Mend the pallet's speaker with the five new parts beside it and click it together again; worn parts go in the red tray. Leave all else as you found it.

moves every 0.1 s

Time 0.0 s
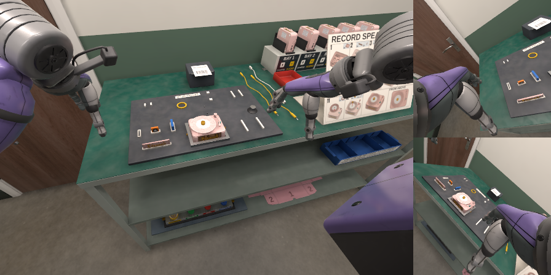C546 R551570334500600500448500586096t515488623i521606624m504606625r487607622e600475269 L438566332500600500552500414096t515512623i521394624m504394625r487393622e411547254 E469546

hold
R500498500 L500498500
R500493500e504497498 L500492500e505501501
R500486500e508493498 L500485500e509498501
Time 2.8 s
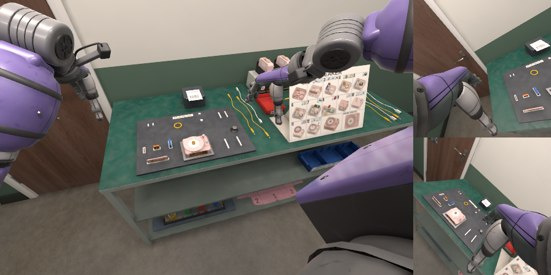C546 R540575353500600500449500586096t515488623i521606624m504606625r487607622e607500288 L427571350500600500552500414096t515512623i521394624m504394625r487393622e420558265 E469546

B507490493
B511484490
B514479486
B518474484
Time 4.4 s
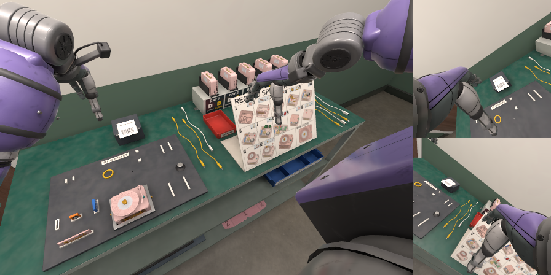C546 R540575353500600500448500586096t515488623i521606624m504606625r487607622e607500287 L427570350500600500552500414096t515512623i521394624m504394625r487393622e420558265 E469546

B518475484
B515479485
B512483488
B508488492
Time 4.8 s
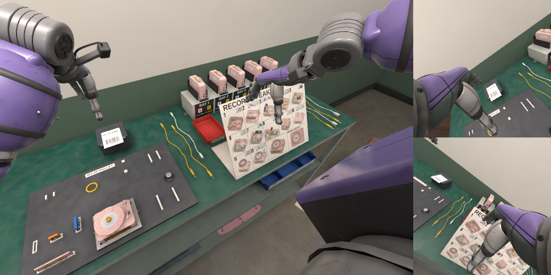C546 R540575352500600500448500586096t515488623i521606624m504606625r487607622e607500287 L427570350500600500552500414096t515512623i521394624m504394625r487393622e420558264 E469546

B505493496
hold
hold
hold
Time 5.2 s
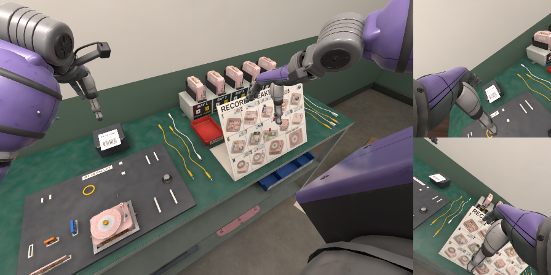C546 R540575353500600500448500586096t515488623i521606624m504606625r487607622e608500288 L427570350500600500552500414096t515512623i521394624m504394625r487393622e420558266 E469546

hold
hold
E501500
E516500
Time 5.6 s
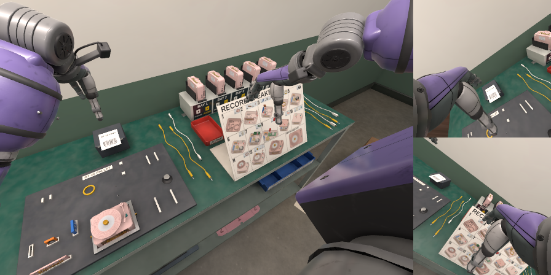C546 R540575352500600500449500586096t515488623i521606624m504606625r487607622e608500287 L427570351500600500552500414096t515512623i521394624m504394625r487393622e420558266 E469546

E545499
E580498
E606497
E615497
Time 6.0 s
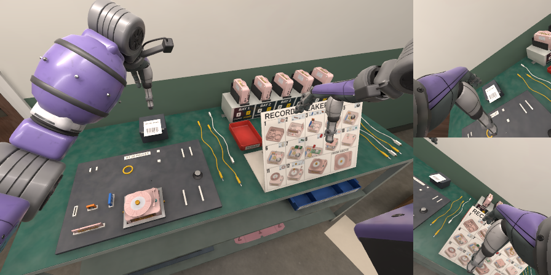C546 R569575339500600500471500596096t515488623i521606624m504606625r487607622e618500259 L459570365500600500529500404096t515512623i521394624m504394625r487393622e432558285 E484545

E601497
E569498
hold
hold
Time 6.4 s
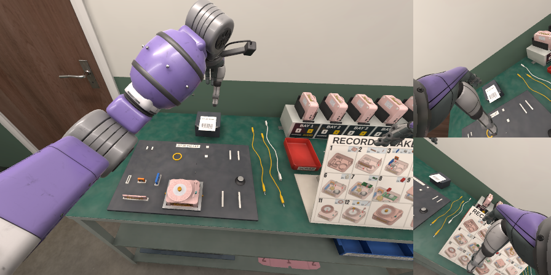C545 R603575309500600500506500600096t515488623i521606624m504606625r487607622e621500218 L508571372500600500494500400096t515512623i521394624m504394625r487393622e455558305 E504545

hold
hold
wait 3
Ri499500500m500496500
Ri497500500m500476497r500484501
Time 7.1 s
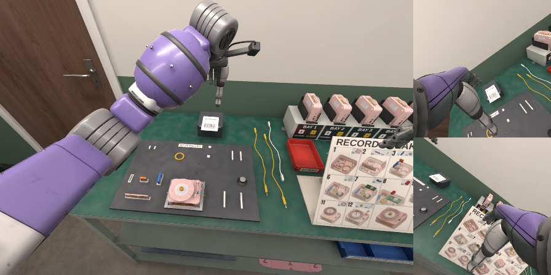C545 R604575308500600500508500600096t515488623i521606624m504605625r487607622e621500216 L510571372500600500493500400096t515512623i521394624m504394625r487393622e456558306 E505545

Ri496500500m501450480r500456492
Ri496500500m502446456r502439465
Ri497500500m502468458r503455448
Rm501489476
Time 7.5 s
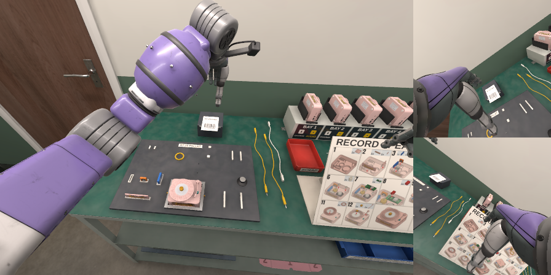C545 R604575308500600500508500600073t515488623i516605624m506545581r490540578e621500216 L510571372500600500493500400096t515512623i521394624m504394625r487393622e456558306 E505545

Rm500498493r501497482
Rm500499495r500499494
Rr500501496
Rr500501497
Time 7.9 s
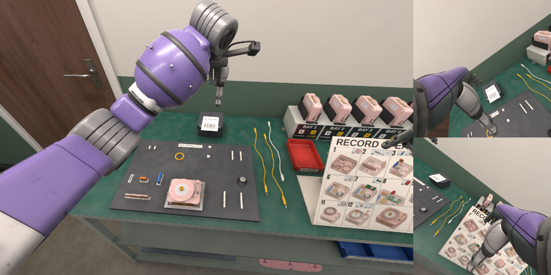C545 R604575308500600500508500600071t515488623i515604624m506543575r490540567e621500216 L510571372500600500493500400096t515512623i521394624m504394625r487393622e456558306 E505545

Li501500500m501500500r500516501
Li502500500r500543492
Li502500500m502500500r502561465
Lr503546448
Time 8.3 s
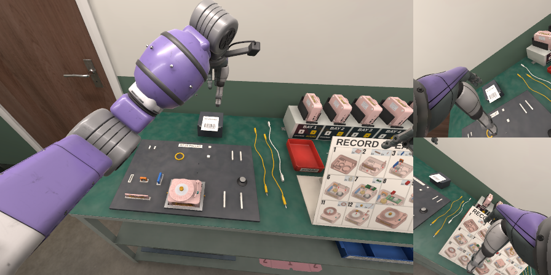C545 R604575308500600500508500600071t515488623i515604624m506543575r490540566e621500216 L510571372500600500493500400096t515512623i523395624m506394625r489452599e456558306 E505545

hold
Lr501503482
Lr500500494
Lr500499496
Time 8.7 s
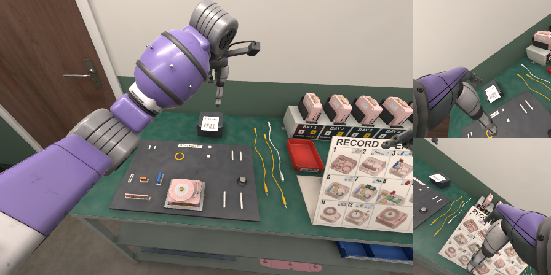C545 R604575308500600500508500600071t515488623i515604624m506543575r490540566e621500216 L510571372500600500493500400096t515512623i523394624m506394625r490460568e456558306 E505545

R500501500
R499503501500500501500
R496507501500500502500e505512501
R494512502499500504500e508521502
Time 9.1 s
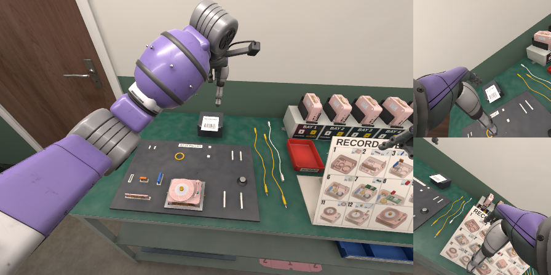C545 R603576308499600500508500600071t515488623i515604624m506543575r490540566e622502216 L510571372500600500493500400096t515512623i523394624m506394625r490460566e456558306 E505545

R490516504499499505500e510528504
R486521505499498506500e511535506
R480522508499497506500e511537509
R473525510499496506500e509543517
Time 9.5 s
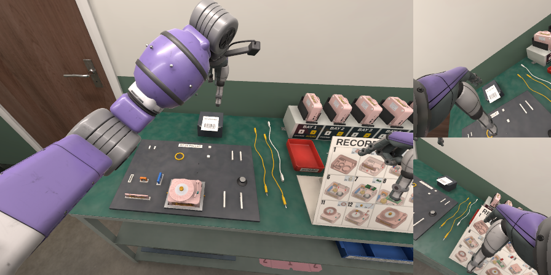C545 R596585310489599498504502600071t515488623i515604624m506543575r490540566e626515218 L510570372500600500493500400096t515512623i523394624m506394625r490460566e456558306 E505545

R466527513498495506500e508548522
R459526516498493506500
R452522518499491506500
R444522518499489505500e494548540
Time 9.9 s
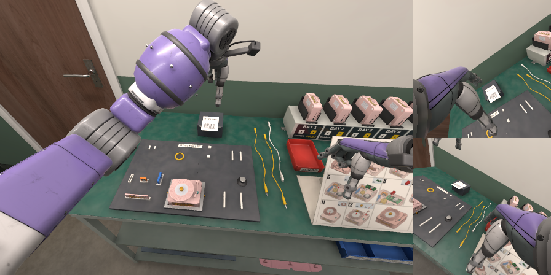C545 R581594316482598494495505600071t515488623i515604624m506543575r490540566e628536229 L510570372500600500493500400096t515512623i523394624m506394625r490460566e456558306 E505545

R439516519500488503500e489542545
R434510519501486501500e484536550
R431507517501485500500e478533553
R431502514502485498500e474527554
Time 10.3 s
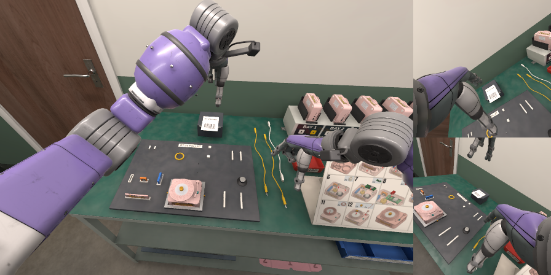C545 R551600324482598491473504596071t515488623i515604624m506543575r490540566e622552249 L510571372500600500493500400096t515512623i523394624m506394625r490460566e456558306 E505545

R433498511503485496500e471519552
R437496508504485495500e469513549
R441492506505485495500e468507546
R448493502505487494500e469503540
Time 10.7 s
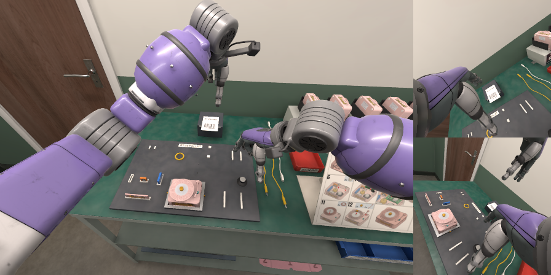C545 R526598326491599493454502589071t515488623i515604624m506543575r490540566e609557269 L510571372500600500493500400096t515512623i523394624m506394625r490460566e456558306 E505545

R454491500505489494500e471500535
R463491499505491495500e474498527
R470494498504492496500e478498522
R479495499503494497500e485497515
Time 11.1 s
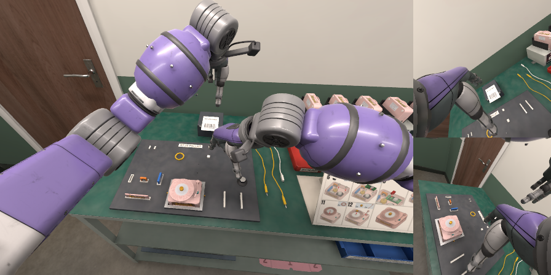C545 R512595326499600499443500582071t515488623i515604624m506543575r490540566e598557282 L510571372500600500493500400096t515512623i523394624m506394625r490460566e456558306 E505545

R487497499502496498500
R494498500
hold
hold
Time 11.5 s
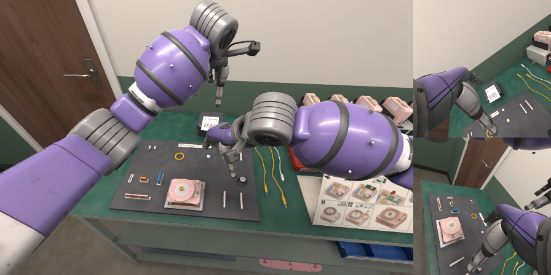C545 R509594326500600500441500581071t515488623i515604624m506543575r490540566e595556284 L510571372500600500493500400096t515512623i523394624m506394625r490460566e456558306 E505545

R497503500500499500500t500501500i500499500 L487509492500503500500e478506498
R494507501500497500500t500506501i500493501 L472520484500505500500e459516492
R489511501500495500500t500511501i500489501 L457530476500508500500e446527483
R488511501500495500500t500514500i500492499 L452534471500510500500e443531474
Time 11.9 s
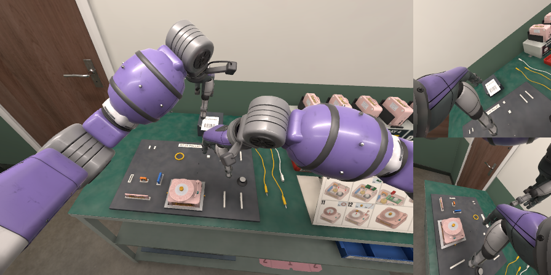C545 R506597326500600500438500578057t515497624i515593627m506543575r490540566e594558285 L498579364500600501484501401096t515512623i523394624m506394625r490460566e442564303 E505545

R487513501500494500500t500513496i500495498 L449537469499510500500
R486515502500493500500t500512489i500493490 L448537468499510500500
R484516502500492501500t500512484i500489483 L448536469499510500500e446522456
R483517502500492500500t501509487i501490485 L448537469499510500500
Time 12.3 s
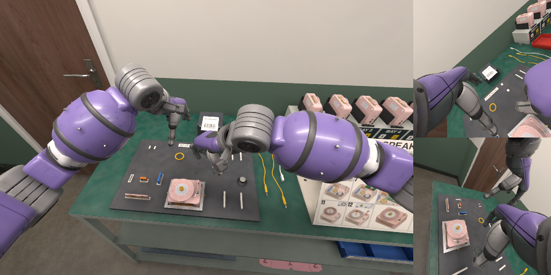C545 R501603327500600500430500572033t516514611i516580612m506543575r490540566e590560286 L477594351500600500470500405096t515512623i523394624m506394625r490460566e419575287 E505545

R482518502500492500500t501511493i501491492 L447538469499511500500
R482518503500492500500t501510498i501490498 L449536470500511500500
R483518503500492500500t500505499i500494499 L449537469500510500500
R482518502500491500500i501494500 L449537469499510501500
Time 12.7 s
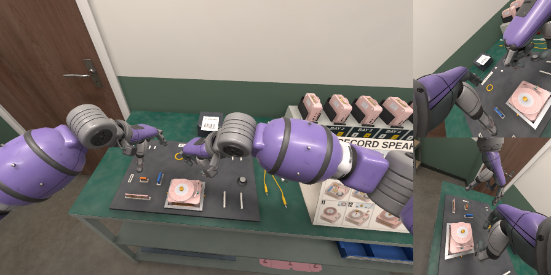C545 R494610328500600500423500564018t517524607i517570608m506543575r490540566e584564288 L459607340500600501458501409096t515512623i523394624m506394625r490460566e397575265 E505545

R482518502500491501500 L453533472499509500500
R482519503500492501500 L457529476500508500500
R483519503500492500500t501503500 L467523481500506500500
R483518503500492500500 L477517486500504500500
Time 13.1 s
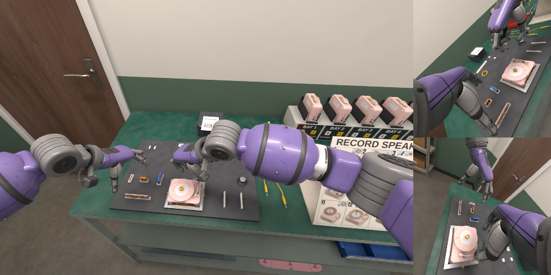C545 R486618329500600499415500553015t517525606i518567608m506543575r490540566e577567290 L440620329500600500447500415096t515512623i523394624m506394625r490460566e385564249 E505545

R484518502500491500500 L488509493500502500500
R485520502501492500500t500503499i501495498m500500499r500500499e485503504
R489520502501494500500t500501500i500500499r499500500 L500500500
R492521501r499500500 L500500500
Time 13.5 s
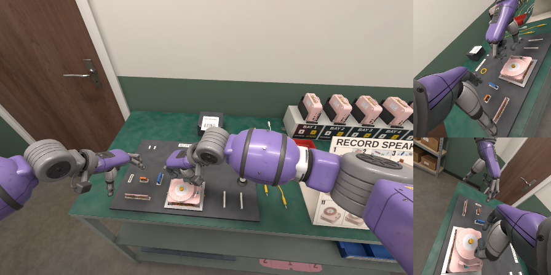C545 R480627330500600500410500544012t517528606i518565607m506543574r490540566e571568291 L438622328500600500446500416096t515512623i523394624m506394625r490460566e383561247 E505545

R495520500500499501500i499502501m500500501r500500501
R497519500r501500500
R499517500500500500500
R500516500
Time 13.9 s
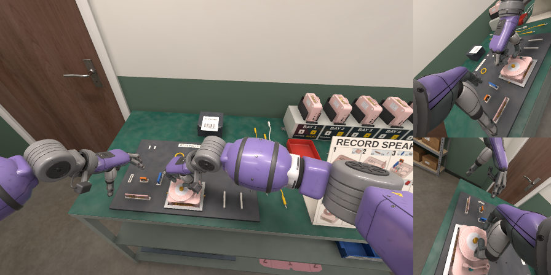C545 R479634330500600500410500544013t517527606i517567608m506543575r490540566e568572290 L438622328500600500446500416096t515512623i523394624m506394625r490460566e383561247 E505545

R501514500
R501513500
R500510500
R499509500
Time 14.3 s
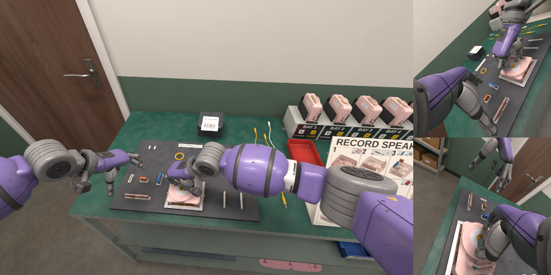C545 R479639330500600500410500544013t517527606i517567608m506543575r490540566e567574289 L438622328500600500446500416096t515512623i523394624m506394625r490460566e383561247 E505545

hold
R500502500
hold
R501500500
hold
R501502501
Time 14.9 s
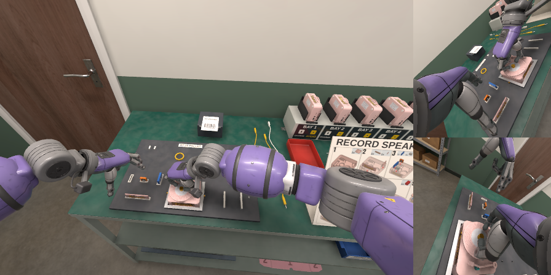C545 R479640330500600500410500544013t517527606i517567608m506543575r490540566e566575289 L438622328500600500446500416096t515512623i523394624m506394625r490460566e383561247 E505545

R501504501
R501506501
R500505501
R500504500
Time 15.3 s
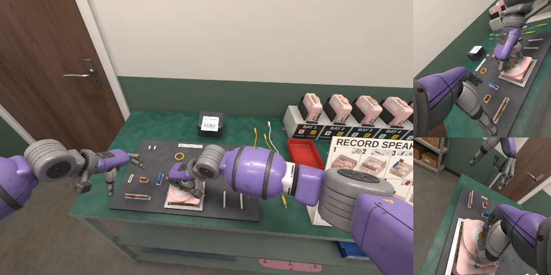C545 R480642331500600500410500544013t517527606i517567608m506543575r490540566e566575288 L438622328500600500446500416096t515512623i523394624m506394625r490460566e383561247 E505545

R500503500
R500503500
R500503500
hold
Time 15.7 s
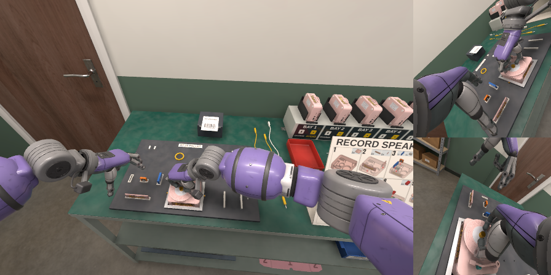C545 R479643331500600500410500544013t517527606i517567608m506543575r490540566e565576288 L438622328500600500446500416096t515512623i523394624m506394625r490460566e383561247 E505545

R501502499
R500500500
hold
hold
